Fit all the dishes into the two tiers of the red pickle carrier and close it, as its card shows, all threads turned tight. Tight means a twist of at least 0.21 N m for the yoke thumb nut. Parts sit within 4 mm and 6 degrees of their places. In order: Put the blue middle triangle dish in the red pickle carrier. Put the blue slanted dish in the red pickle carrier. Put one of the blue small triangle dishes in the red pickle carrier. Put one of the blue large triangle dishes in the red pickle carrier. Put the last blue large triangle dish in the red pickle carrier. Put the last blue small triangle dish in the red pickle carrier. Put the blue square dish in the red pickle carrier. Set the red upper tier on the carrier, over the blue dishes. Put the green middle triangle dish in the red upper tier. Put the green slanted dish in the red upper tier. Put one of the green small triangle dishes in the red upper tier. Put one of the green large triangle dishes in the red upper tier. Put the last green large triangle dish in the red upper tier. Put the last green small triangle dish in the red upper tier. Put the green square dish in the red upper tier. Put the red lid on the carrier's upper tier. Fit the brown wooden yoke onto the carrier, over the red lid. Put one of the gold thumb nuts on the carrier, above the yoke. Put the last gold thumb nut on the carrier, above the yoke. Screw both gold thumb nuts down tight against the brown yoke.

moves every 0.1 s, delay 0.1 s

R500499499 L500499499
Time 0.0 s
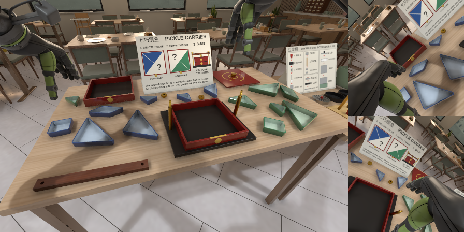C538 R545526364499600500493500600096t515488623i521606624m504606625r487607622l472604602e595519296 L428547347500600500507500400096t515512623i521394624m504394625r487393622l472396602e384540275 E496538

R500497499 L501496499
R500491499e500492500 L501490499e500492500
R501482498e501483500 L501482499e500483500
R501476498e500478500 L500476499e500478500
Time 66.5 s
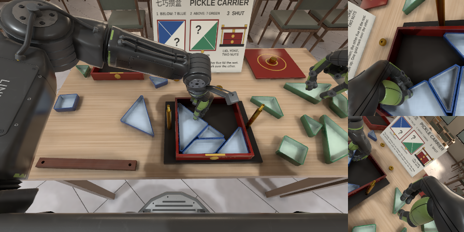C555 R593569320500600500462500593018t514530624i523563626m506564625r490540566l479539559e635549235 L523614331477595478440468427002t514462625i523446626m507444625r490457556l478458551e447535315 E500555

Lt500509499i501487500m500490500r500501502l500501502
Li500491499m500492500r500501504l500501503
Lt500505499i500496499m500497500r500503505l501502506
Lt501501500r500501506l500501504
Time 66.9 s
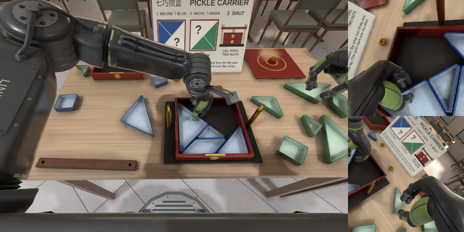C555 R593569320500600500462500593018t514530624i523563626m506564625r490540566l479539559e635549235 L523614331476595478440468427019t514470624i524436625m507436625r490458559l478459553e447535315 E500555

L498492501500501500500l500500503
L497481503500503500500r500499503l500500502
L493474507500508500500r500500502
L489472511500513500500
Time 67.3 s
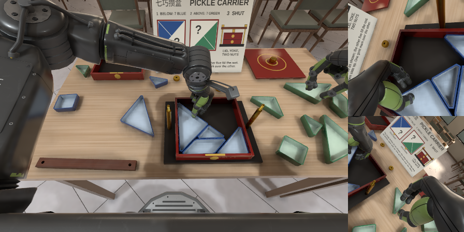C555 R593569320500600500462500593018t514530624i523563626m506564625r490540566l479539559e635549235 L523609332475595479437468429018t515470624i524437625m507437625r490459564l478460558e446533315 E500555

L485472516500518499500r500501501l500500501
L482475518500523499500
L480480518499527500500r500500501e484503499
L478483516499529500500l501501501
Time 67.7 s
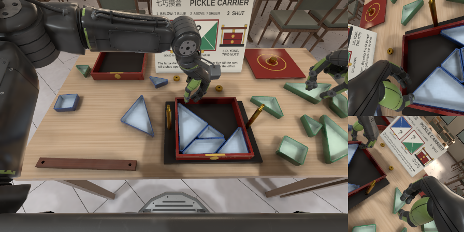C555 R593569320500600500462500593018t514530624i523563626m506564625r490540566l479539559e636549235 L516598339470595487419468451018t515470624i524437625m507437625r490460566l478460559e438532314 E500555

L478484514500530500500
L477487511500530500500
L477489509500529500500
L477491507500530500500
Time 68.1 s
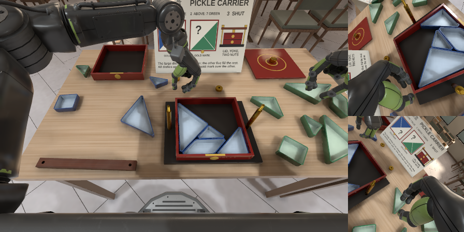C555 R593570320500600500462500593018t514530624i523563626m506564625r490540566l479539559e636549235 L506592346467594500406467491018t515470624i524437625m507437625r490460566l479461560e432536314 E500555

L477492504500530501500e494504499
L477492502500530501500e495502499
L478493500500530500500e495501499
L478495498500530500500
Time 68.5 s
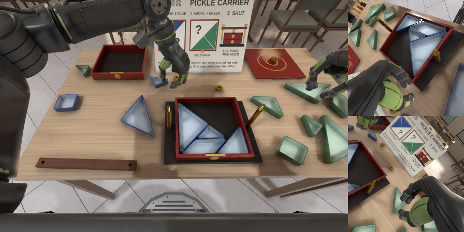C555 R594569320500600500462500593018t514530624i523563626m506564625r490540566l479539559e636549235 L497589348470594514412466534018t515470624i524437625m507437625r490460566l479461560e428538313 E500555

L477495496500529501500
L477496494500529501500
L477497492500529501500
L477497490500530500500e490499497
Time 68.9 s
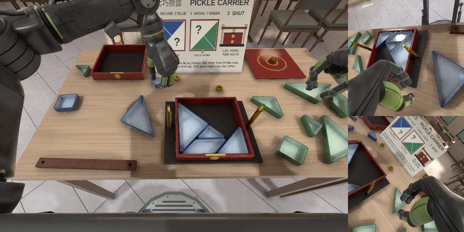C555 R594569320500600500462500593018t514530624i523563626m506564625r490540566l479539559e636549235 L487587347478594526436466569018t515470624i524437625m507437625r490460566l479461560e424539313 E500555

L477497488500530500500
L477498486500529501500
L477500483500529501500
L477501481500530501500
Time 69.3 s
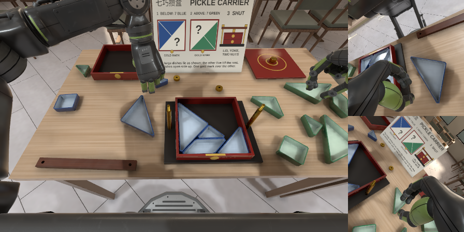C555 R594569320500600500462500593018t514530624i523563626m506564625r490540566l479539559e636549235 L478587342491594533473466590018t515470624i524437625m507437625r490460566l479461560e418539311 E500555

L478502478500529500500e482501492
L478504475500529500500e480500490
L479506474500528501500e479502489
L481509474500525501500e480503489
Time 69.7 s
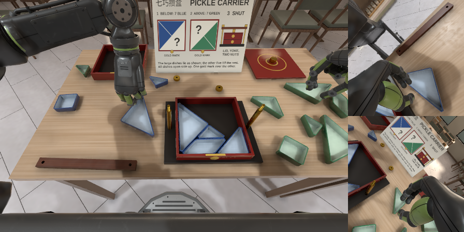C555 R594569320500600500462500593018t514530624i523563626m506564625r490540566l479539559e636549235 L469588333506594535515465592018t515470624i524437625m507437625r490460566l479461560e409540307 E500555

L485515476500520500500e483497489
L488522479500515500500e487499491
L492528485500510500500
L496533491499505500500
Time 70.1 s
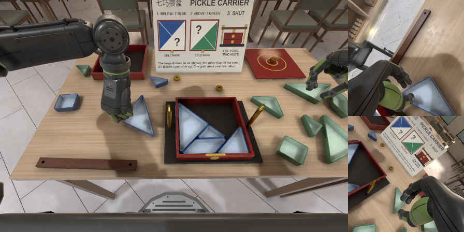C555 R594569320500600500462500593018t514530624i523563626m506564625r490540566l479539559e636549235 L464597323515593532540464584018t515470624i524437625m507437625r490460566l479461560e402540302 E500555

L498531497
L498524499
L499514499
L499505499
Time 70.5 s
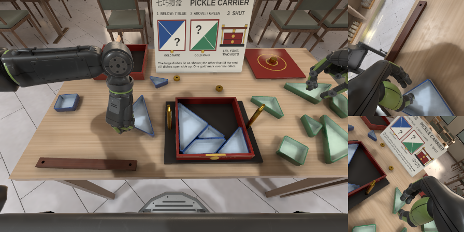C555 R594569320500600500462500593018t514530624i523563626m506564625r490540566l479539559e636549235 L463609322516594531543465584018t515470624i524437625m507437625r490460566l479461560e401547302 E500555

hold
hold
L499510500501501500500
L500520500
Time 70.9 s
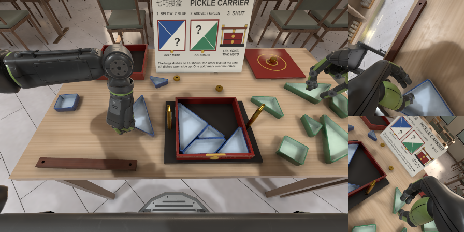C555 R594569320500600500462500593018t514530624i523563626m506564625r490540566l479539559e636549235 L463610322516594531543465583018t515470624i524437625m507437625r490460566l479461560e401548302 E500555

L500521500
L499516500
L499509499
hold
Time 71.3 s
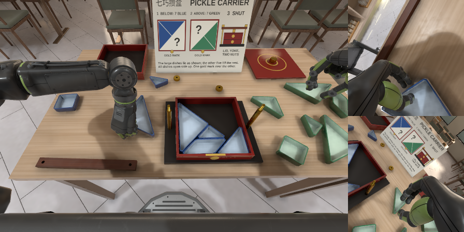C555 R594569320500600500462500593018t514530624i523563626m506564625r490540566l479539559e636549235 L464619323516594532543465583018t515470624i524437625m507437625r490460566l479461560e402552303 E500555

hold
hold
Lt500495500i500504500m500505500
hold
Li500504500m500505500
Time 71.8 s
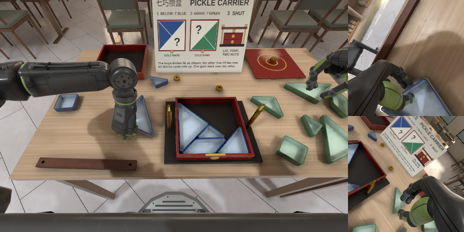C555 R594569320500600500462500593018t514530624i523563626m506564625r490540566l479539559e636549235 L464619323516594532543465583014t515468624i524439625m507440625r490460566l479461560e402553303 E500555

Lt500496500i500504500m500505500
Lt500496500i500504500m500505500
Lt500496500i500504500m500505500
Lt500496500i500504500m499500500
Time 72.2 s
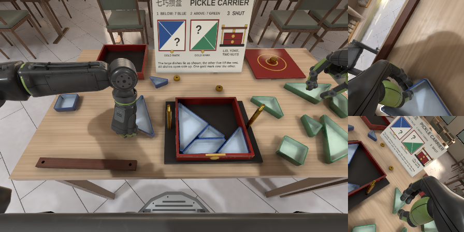C555 R594569320500600500462500593018t514530624i523563626m506564625r490540566l479539559e636549235 L464619323516594532543465583004t515463624i524444625m507445626r490460566l479461560e402553303 E500555

Lt500501500i500505500
Lt500498499i500501500m500502499
Lt500490497i499503499m500507498r500500499l500500499
Lt501481493i498506497m499510496r500500497l500500497
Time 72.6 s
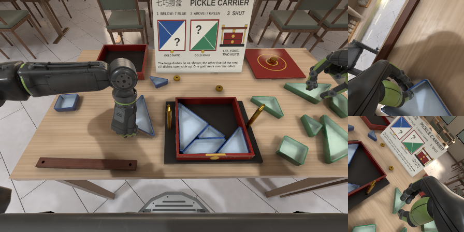C555 R594569320500600500462500593018t514530624i523563626m506564625r490540566l479539559e636549235 L464619323516594532543465583002t515463625i524446626m506446625r490460566l479461560e402553303 E500555

Lt502477491i497509496m499511495l501500497
Lr500500497
Li498509496m499511494r500500497l501499497
hold
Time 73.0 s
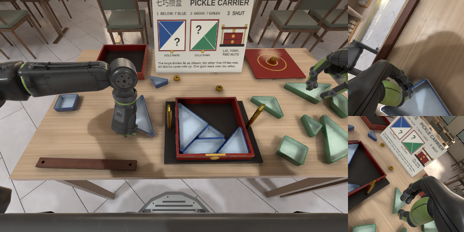C555 R594569320500600500462500593018t514530624i523563626m506564625r490540566l479539559e636549235 L464619323516594531543465583000t515461624i523447625m507447626r490460563l479461557e402553303 E500555

Lr500500497l500500498
Lr500500497l500500498
hold
L499496499r499499497l500499498e500496500
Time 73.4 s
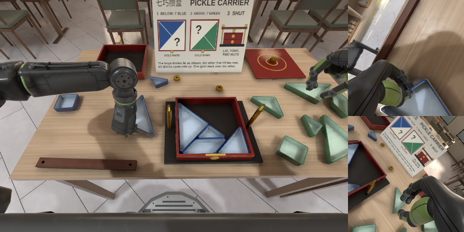C555 R594569320500600500462500593018t514530624i523563626m506564625r490540566l479539559e636549235 L464619323516594531543465583000t515461624i523447625m506447625r491460559l479460553e402553303 E500555

L500487500e499491500
L501476503501499499500e501487500
L506467510501496499500r500499499l500499499e507485504
L512464518500493500500e515483509
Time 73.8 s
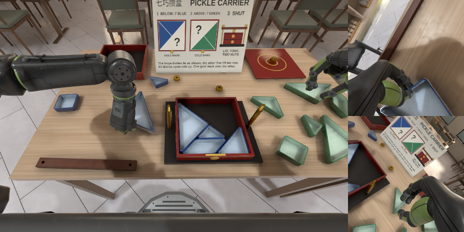C555 R594569320500600500462500593018t514530624i523563626m506564625r490540566l479539559e636549235 L464612324516594532542465584000t515461624i523447625m506447625r490459557l479459552e402550303 E500555

L521468526500490500500e524486514
L530474531501486500500r500498499e533487517
L536480531501483500500
L540483529501481500500
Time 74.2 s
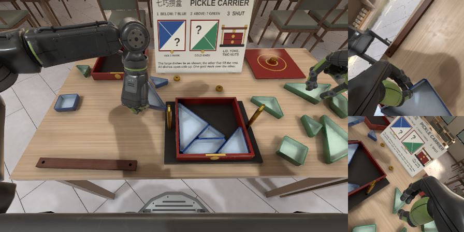C555 R594569320500600500462500593018t514530624i523563626m506564625r490540566l479539559e636549235 L475599336509594534526465590000t515461624i523447625m506447625r490457556l478459551e412543308 E500555

L543487525501479500500
L547489520501478500500
L550492514501477500500e549496508
L552494509501477499500e549496505
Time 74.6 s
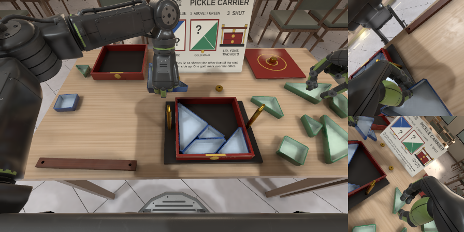C555 R594569320500600500462500593018t514530624i523563626m506564625r490540566l479539559e636549235 L495594346498594535497465594000t515461624i523447625m506447625r490457556l478459551e432542315 E500555

L552495502501477499500e546498502
L552497495501477500500e543500498
L552499488501477500500e541499496
L549500483501478500500
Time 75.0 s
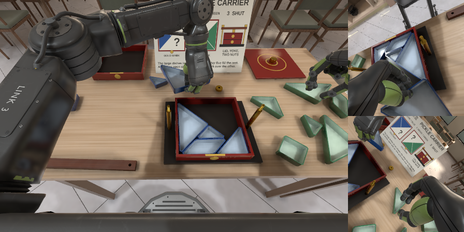C555 R593569319500600500462500593018t514530624i523563626m506564625r490540566l479539559e635549235 L517593346486594532465465587000t515461624i523447625m506447625r490457556l478459551e453541316 E500555

L546501478501480500500
L542504474501482499500
L535505474501485499500
L527506476501489500500
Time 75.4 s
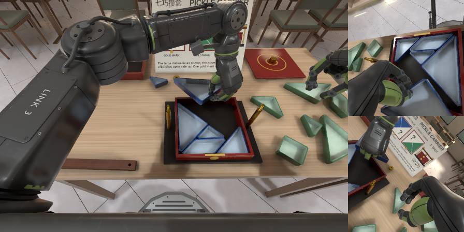C555 R593569320500600500462500593018t514530624i523563626m506564625r490540566l479539559e635549235 L537595336477594526441465573000t515461624i523447625m506447625r490457556l478459551e467541313 E500555

L518508482501493500500
L509509488501496499500
L503506494500498499500
L499502498500499500500
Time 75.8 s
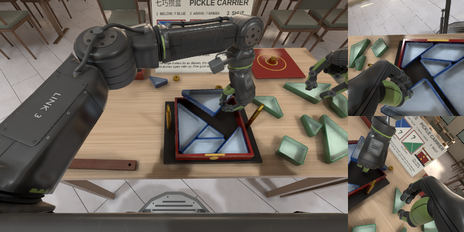C555 R593569320500600500462500593018t514530624i523563626m506564625r490540566l479539559e635549236 L544599330475594525434465566000t515461624i523447625m506447625r490457556l478459551e471543312 E500555

L499499499
hold
hold
hold
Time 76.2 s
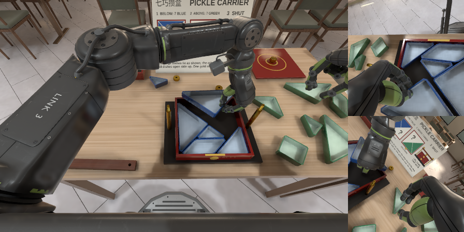C555 R593569320500600500462500593018t514530624i523563626m506564625r490540566l479539559e635549235 L544599330475594525434465566000t515461624i523447625m506447625r490457556l478459551e472544312 E500555

L499503499501502500500
L498509499501504501500
L498513499
L499514499
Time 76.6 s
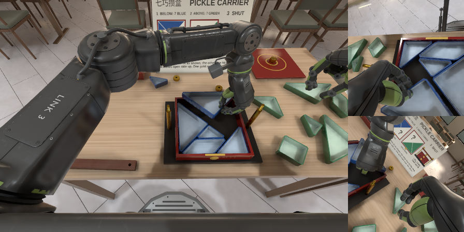C555 R593569320500600500462500593018t514530624i523563626m506564625r490540566l479539559e635549236 L544602330475593526436464568000t515461624i523447625m506447625r490457556l478459551e472545312 E500555

L499515499e502517500
L499513499
L497512499
L495510500
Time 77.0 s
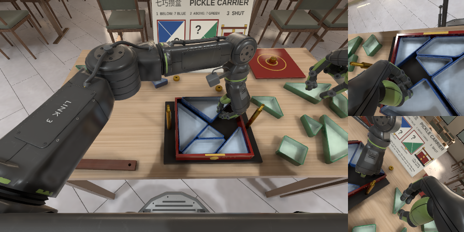C555 R593569320500600500462500593018t514530624i523563626m506564625r490540566l479539559e635549235 L544609330475593526436464568000t515461624i523447625m506447625r490457556l478459551e472551312 E500555

L495508500t501479491i499508497
L496506500
L497505500
L498504499
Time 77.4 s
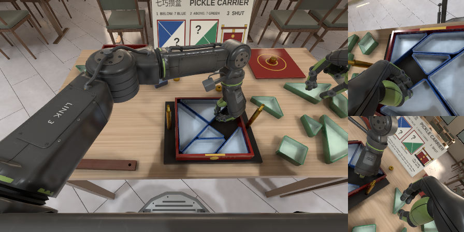C555 R593569320500600500462500593018t514530624i523563626m506564625r490540566l479539559e635549235 L542613330475593526436464568000t515461624i524447625m506447625r490457556l478459551e471553313 E500555

hold
L499499499
hold
hold
Lt501484494i498506498m500509496
